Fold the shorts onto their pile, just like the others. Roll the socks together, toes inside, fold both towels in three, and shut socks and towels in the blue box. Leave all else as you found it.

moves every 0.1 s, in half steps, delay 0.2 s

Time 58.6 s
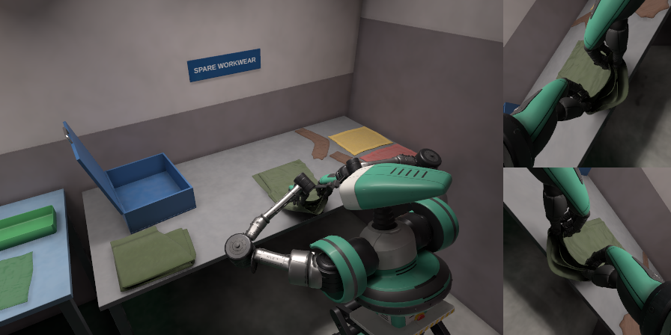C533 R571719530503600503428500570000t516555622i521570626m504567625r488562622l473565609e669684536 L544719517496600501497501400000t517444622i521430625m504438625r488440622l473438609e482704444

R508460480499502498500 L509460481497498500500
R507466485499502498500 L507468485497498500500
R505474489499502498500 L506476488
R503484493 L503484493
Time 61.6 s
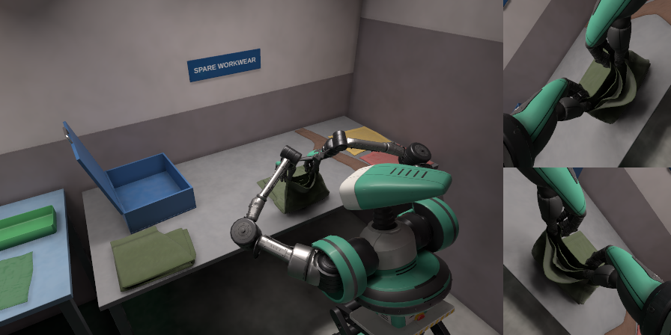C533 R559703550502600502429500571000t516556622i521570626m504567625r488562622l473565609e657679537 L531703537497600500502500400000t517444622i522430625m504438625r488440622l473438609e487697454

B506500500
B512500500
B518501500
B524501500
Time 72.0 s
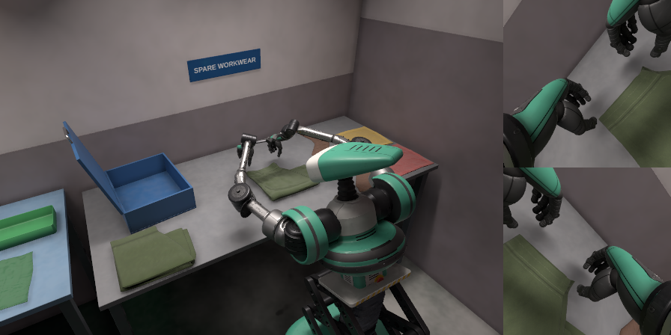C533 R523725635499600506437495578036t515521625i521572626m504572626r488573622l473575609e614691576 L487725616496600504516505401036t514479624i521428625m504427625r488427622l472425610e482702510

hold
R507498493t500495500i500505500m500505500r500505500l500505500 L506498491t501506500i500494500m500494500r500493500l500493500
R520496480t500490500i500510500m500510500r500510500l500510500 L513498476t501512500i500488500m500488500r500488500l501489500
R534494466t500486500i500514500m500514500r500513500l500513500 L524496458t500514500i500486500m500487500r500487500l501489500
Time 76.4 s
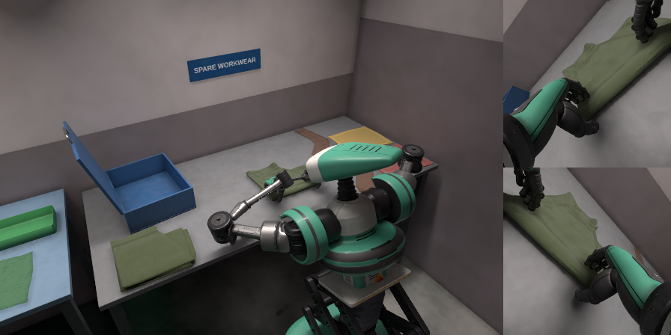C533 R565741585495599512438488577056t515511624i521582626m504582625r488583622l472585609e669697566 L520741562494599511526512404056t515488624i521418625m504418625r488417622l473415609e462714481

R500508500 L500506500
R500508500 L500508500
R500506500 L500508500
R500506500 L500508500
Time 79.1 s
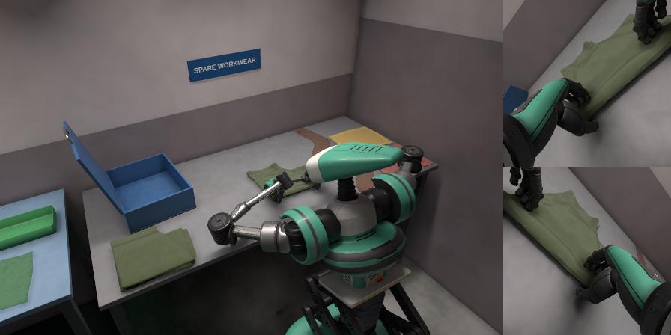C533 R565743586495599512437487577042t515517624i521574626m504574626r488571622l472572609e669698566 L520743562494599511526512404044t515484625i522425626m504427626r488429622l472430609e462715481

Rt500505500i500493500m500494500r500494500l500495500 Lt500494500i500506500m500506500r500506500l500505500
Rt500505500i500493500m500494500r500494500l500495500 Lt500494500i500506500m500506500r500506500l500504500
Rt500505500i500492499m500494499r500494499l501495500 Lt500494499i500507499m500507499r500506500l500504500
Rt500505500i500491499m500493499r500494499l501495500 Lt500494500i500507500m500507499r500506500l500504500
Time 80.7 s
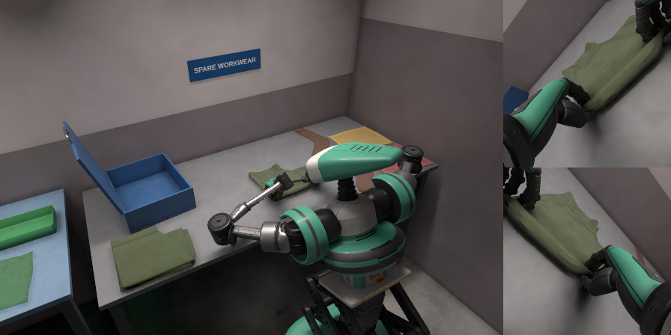C533 R565743585494599512437487577005t516542621i521562625m504561625r487558622l472560609e669698566 L520743562494599512525513404009t517461624i521436626m504438626r487446622l473445609e462715480

Rt502522490i500484495 Lt502474487
Rl500499500
Ri499483494m500489496r501498500 Li499517494
Rt502523489r501497499l500498500
Ri499483494 L499506498
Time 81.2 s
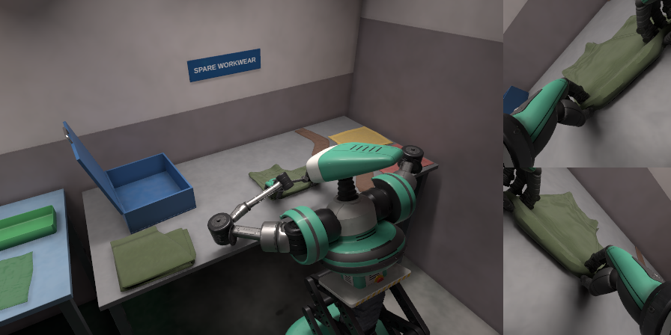C533 R565743585494599512437487577005t516542622i520562625m504561625r488557622l472557609e669698566 L520743562494599512526513404004t517457622i522438625m505438626r487444621l473443609e462715481

R503506500 L499508498
Rm501489496
R503508500
hold
L499506498
hold
L499508498
R503506500
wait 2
R503508500
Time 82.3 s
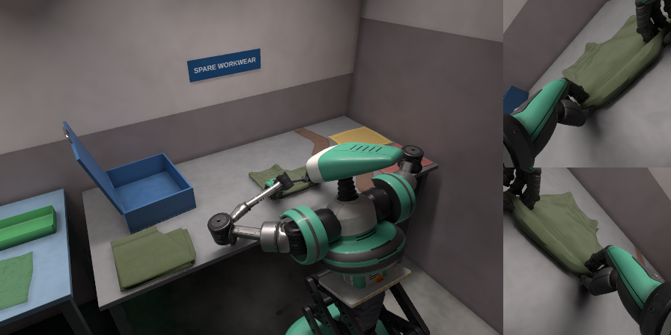C533 R565743586494599512437487577005t516542622i521562625m504560626r487557622l472556609e669698566 L520743562494599512526513404004t517457622i522438625m505439626r487444621l473443609e462715481

Ri499483494
hold
hold
Rt502524488r500497500
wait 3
R501498502 L498498501498500501500
R500486503500502500500m500489495 L498486501501500502500
R498472504503502500500 L498472504504500502500
R496460505505502504500i499483494 L497460507506498501500
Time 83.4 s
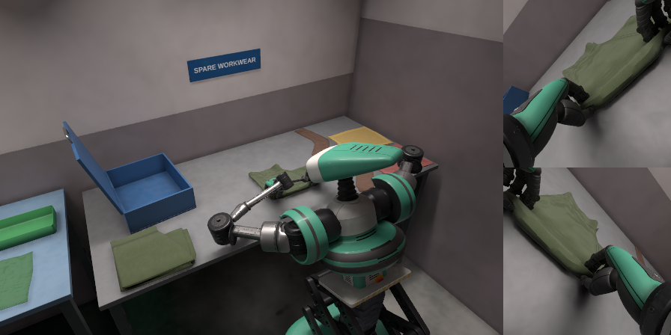C533 R565742586494599512438487577004t516541622i521562625m504560626r487556623l472556609e669698566 L520742563493599512525514404003t517456622i522438625m505439626r487444621l473443609e462715481

R495452506506500505500 L497450510507498503500
R496448508506500505500 L497448510508500504500
R495444511508500504500l500499500 L495446511510500503500
R494446512509500506500i500482493m501489496 L494446512510500503500
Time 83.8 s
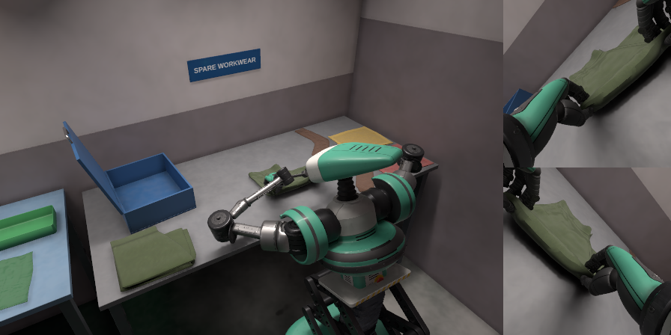C533 R563732588491598517438481577004t516541622i520561625m503559625r487556623l472556609e669696566 L519732565491598518525519405003t517456622i522438625m505439625r487444621l473443609e463712483

R492446513507500507500r500498499 L494444512510500503500e499476506
R493446515507500507500 L494446512510500503500e501476504
R495444513507500507500t503525488 L493446515511500502500e501478504
R495446513509500506500 L493446515511500502500
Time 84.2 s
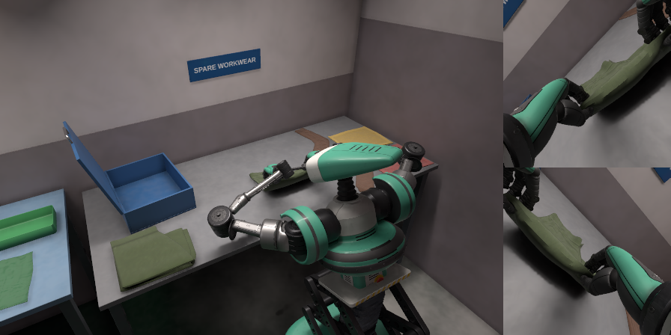C533 R562722590487597522439475575004t516541622i521561625m504559626r487555622l472555609e668693566 L517722567489597523525525407003t517456622i522438625m505439626r487444621l473443609e463707484

R492448513509500506500 L494448512508500501500
R492446513507500507500r500498499 L494444512510500503500
R494446512507500507500e497484500 L494446512510500503500
R495446511507500507500e497480500 L494446512511500502500
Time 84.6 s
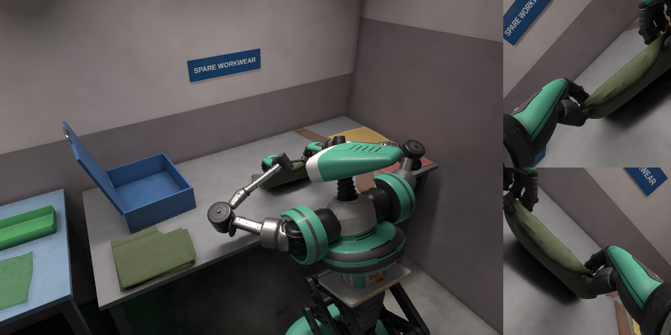C533 R560711593483595527440468574004t517542622i521561625m504559626r487555622l472555609e667691566 L516711570488595530525532408003t517456622i522438625m505439626r487444621l473443609e463704485

R495446511509500506500 L494446509511500502500
R495446511509500506500 L496444508511500502500
R496446508510500507500 L496444508510500503500
R496444508509500509500 L496444508510500503500
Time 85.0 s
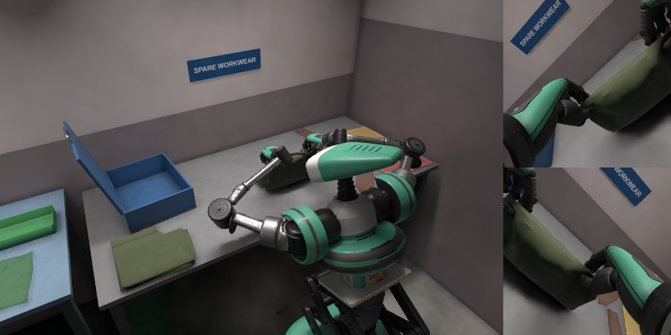C533 R559700596479592532442462572003t517542622i521561625m504559626r487555622l472555609e666688566 L515700573486592537524539411003t517456622i522438625m505439626r487444621l473443609e464700487

R496444508507500507500 L496444508511500505500
R496444508507500507500 L496446508511500502500e504476502
R496444508509502506500 L496444508511500502500
R496444508510502507500 L495444506511500502500
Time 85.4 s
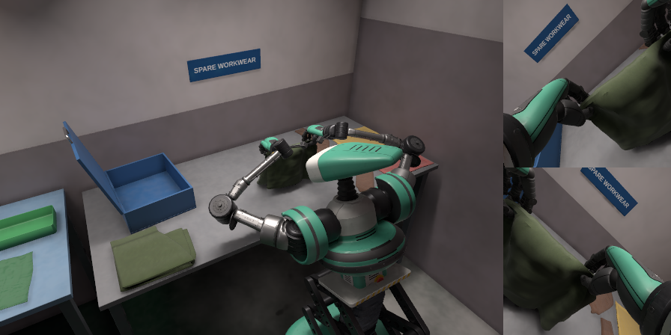C533 R558688598474589538444454569003t517542622i521561625m504559626r487555622l472555609e665685566 L514688575484589543523546414003t517456622i522438625m505439626r487444621l473443609e465696488

R497444507510500507500 L497444507512500503500
R497446507507500507500 L497446507511500502500
R498450504507500507500 L499448506510500503500
R498454504507500507500 L495454503510500503500
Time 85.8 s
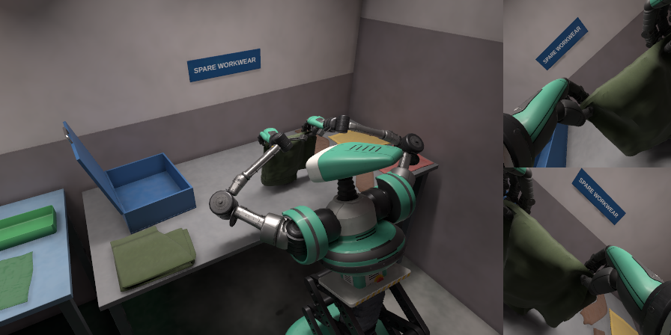C533 R557678600471586543446448567003t517542622i521561625m504559626r487555622l472555609e663683566 L513678577483585549522552418003t517456622i522438625m505439626r487444621l473443609e466692489

R498462504506500505500 L497462502
R500470503505500504500 L498472501506500501500
R500482500e498490497 L500482500
Re500494497
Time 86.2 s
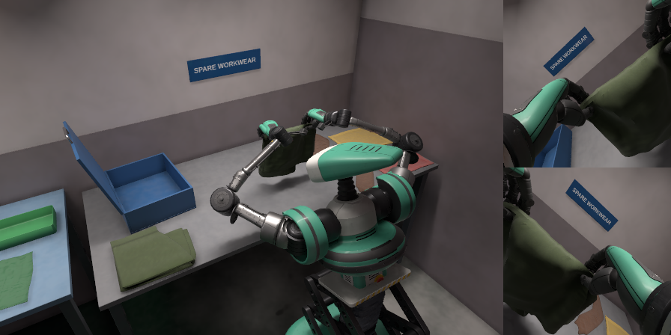C533 R557670601468583546448444565003t517542622i521561625m504559626r487555622l472555609e662681566 L512670578482583553521556420003t517456622i522438625m505439626r487444621l473443609e467690490

hold
R500500500
hold
hold
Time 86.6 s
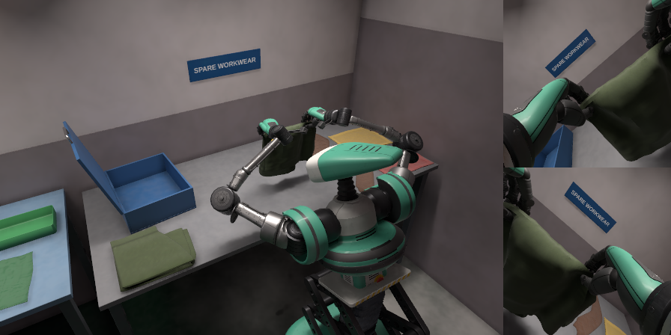C533 R556669601467582546448443564003t517542622i521561625m504559626r487555622l472555609e662680566 L512669578482582554521557421003t517456622i522438625m505439626r487444621l473443609e467690490

hold
hold
hold
hold
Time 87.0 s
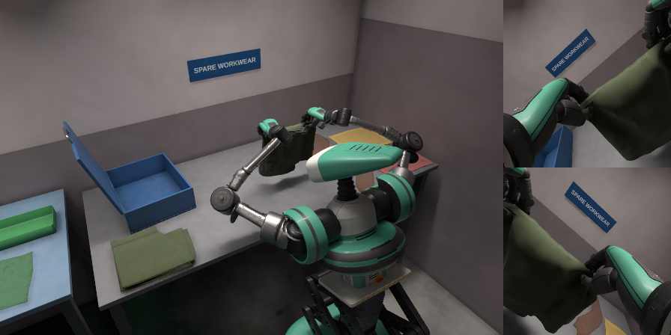C533 R556669601467582546448443564003t517542622i521561625m504559626r487555622l472555609e662680566 L512669578482582554521557420003t517456622i522438625m505439626r487444621l473443609e467690490

hold
hold
hold
hold
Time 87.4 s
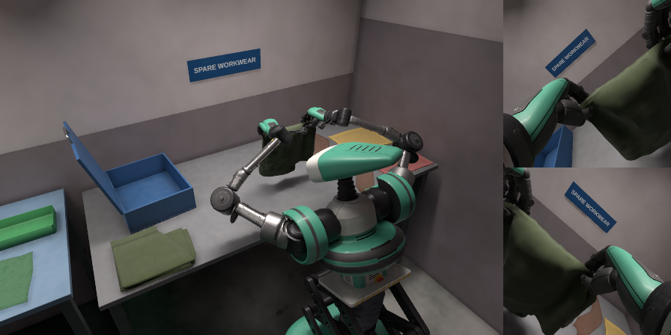C533 R556669601467582546448443564003t517542622i521561625m504559626r487555622l472555609e662680566 L512669578482582554521557420003t517456622i522438625m505439626r487444621l473443609e467690490

hold
hold
hold
hold
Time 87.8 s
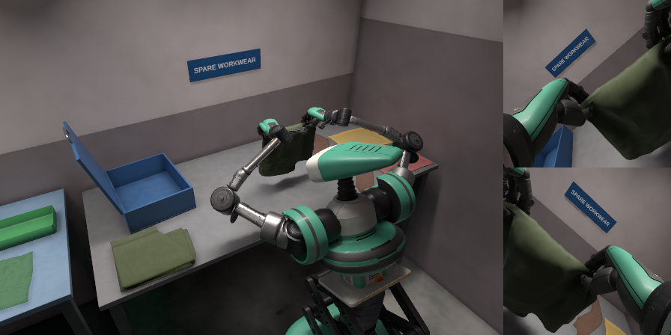C533 R556669601467582546448443564003t517542622i521561625m504559626r487555622l472555609e662680566 L512669578482582554521557420003t517456622i522438625m505439626r487444621l473443609e467690490

hold
hold
hold
hold
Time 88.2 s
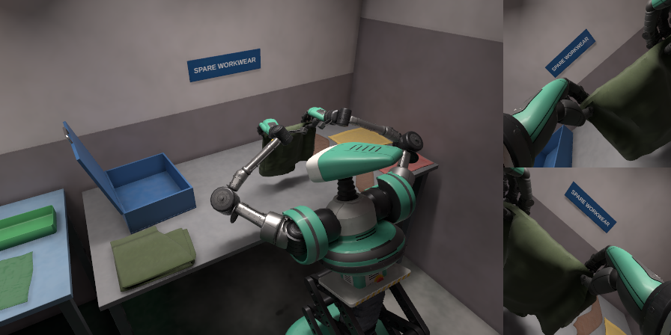C533 R556669601467582546448443564003t517542622i521561625m504559626r487555622l472555609e662680566 L512669578482582554521557420003t517456622i522438625m505439626r487444621l473443609e467690490

hold
hold
hold
hold
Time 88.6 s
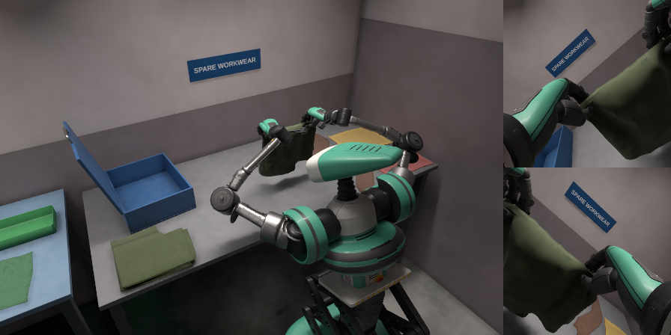C533 R556669601467582546448443564003t517542622i521561625m504559626r487555622l472555609e662680566 L512669578482582554521557420003t517456622i522438625m505439626r487444621l473443609e467690490

hold
hold
hold
hold
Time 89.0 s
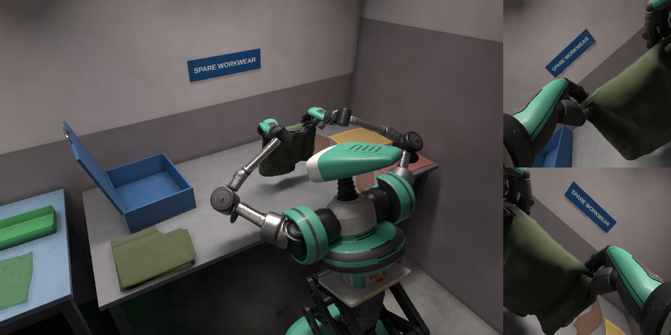C533 R556669601467582546448443564003t517542622i521561625m504559626r487555622l472555609e662680566 L512669578482582554521557420003t517456622i522438625m505439626r487444621l473443609e467690490

hold
hold
hold
hold
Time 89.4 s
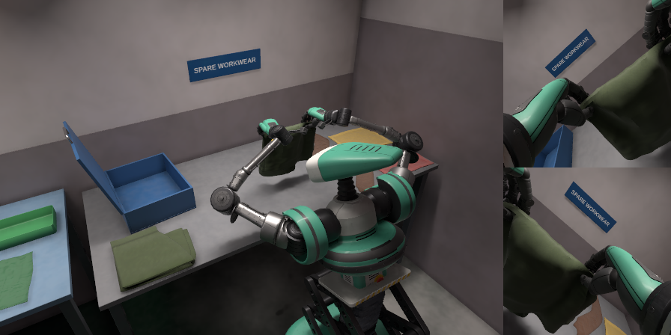C533 R556669601467582546448443564003t517542622i521561625m504559626r487555622l472555609e662680566 L512669578482582554521557420003t517456622i522438625m505439626r487444621l473443609e467690490

hold
hold
B500501500
B499504500
B497509500
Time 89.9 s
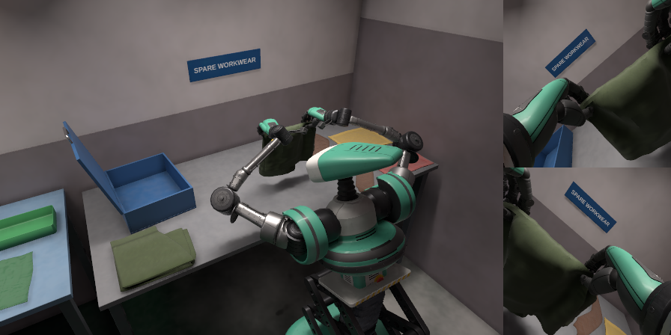C533 R556669601467582546448443564003t517542622i521561625m504559626r487555622l472555609e662680566 L512669578482582554521557420003t517456622i522438625m505439626r487444621l473443609e467690490

B496515500
B495521500
L498498497 B493526500
B491531500
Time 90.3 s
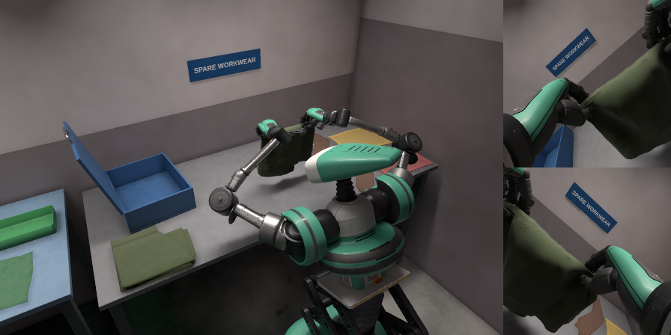C533 R554669598467582546449443564003t517542622i521561625m504559626r487555622l472555609e658680562 L509669575481582554521557420003t517456622i522438625m505439626r487444621l473443609e463690487

B490535500
B490539500
B489543500
B488548500
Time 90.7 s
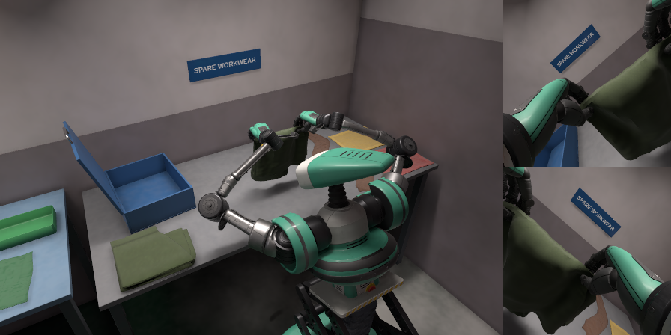C533 R542669588467582546449443564003t517542622i521561625m504559626r487555622l472555609e648680553 L498669565481582554521557420003t517456622i522438625m505439626r487444621l473443609e453690477

B486552500
B485555500
B484558500
B484560500
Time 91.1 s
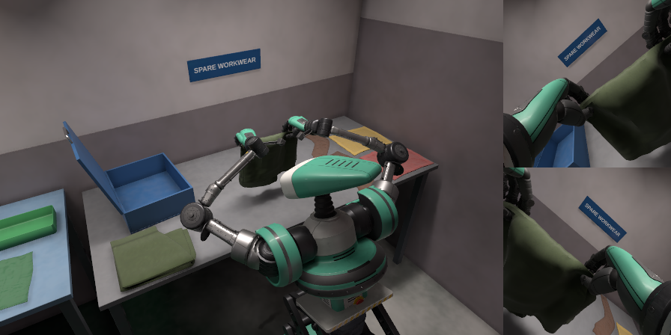C533 R528670576467582546448443564003t517542622i521561625m504559626r487555622l472555609e632680538 L484669553482582554521557420003t517456622i522438625m505439626r487444621l473443609e437690463

B484563500
B483565500
B482566499
B482567500
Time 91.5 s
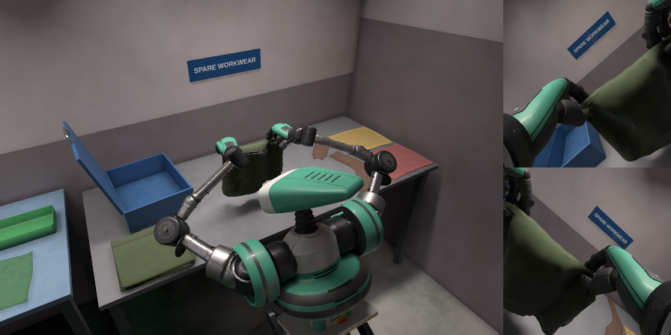C533 R509669559467582546449443564003t517542622i521561625m504559626r487555622l472555609e612680521 L465669536481582554521557420003t517456622i522438625m505439626r487444621l473443609e417690445

B482568500
B482568500
B482568500
B482567500
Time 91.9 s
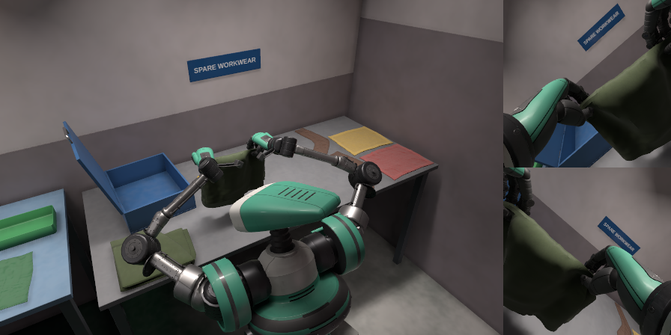C533 R486669537467582546449443564003t517542622i521561625m504559626r487555622l472555609e591680502 L441669514482582554521557420003t517456622i522438625m505439626r487444621l473443609e396690426

B482567500
B483565500
B484563500
B484560500
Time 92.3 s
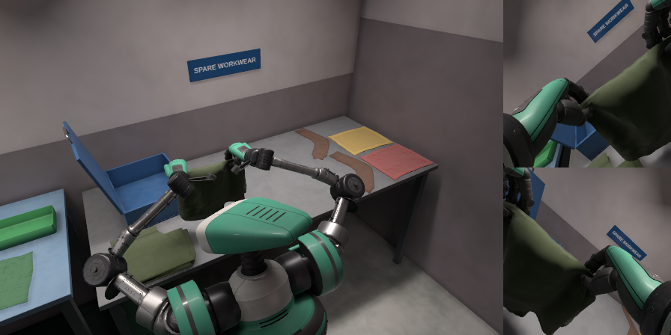C533 R465669518467582546449443564003t517542622i521561625m504559626r487555622l472555609e570680483 L421669495482582554521557421003t517456622i522438625m505439626r487444621l473443609e375690408

B484558500
B485555500
B486552499
B487548500
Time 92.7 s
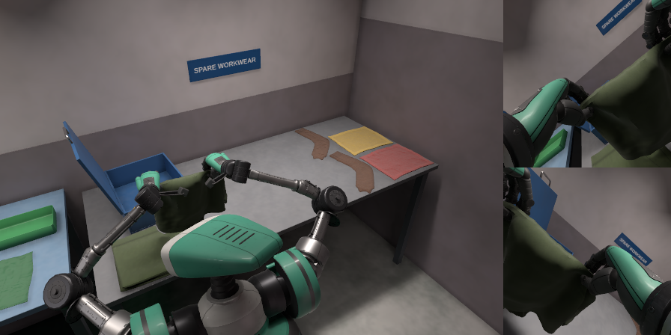C533 R446669502467582546449443564003t517542622i521561625m504559626r487555622l472555609e552680467 L402669479482582554521557421003t517456622i522438625m505439626r487444621l473443609e357690391

B488544500
B490540500
R503498500500500500500 B491535500
B492531500
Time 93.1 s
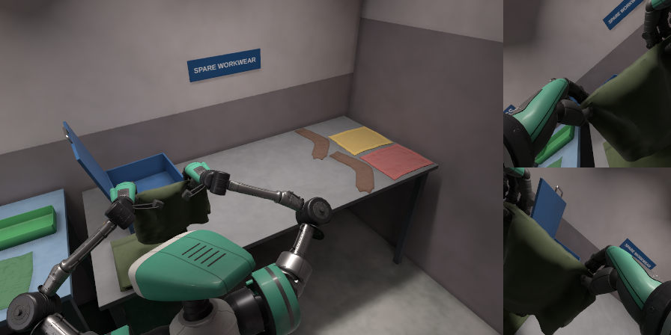C533 R434669490467582546448443564003t517542622i521561625m504559626r487555622l472555609e538680454 L389669467482582554521557421003t517456622i522438625m505439626r487444621l473443609e343690379

B493526500
B495521500
B496515500
B497510500
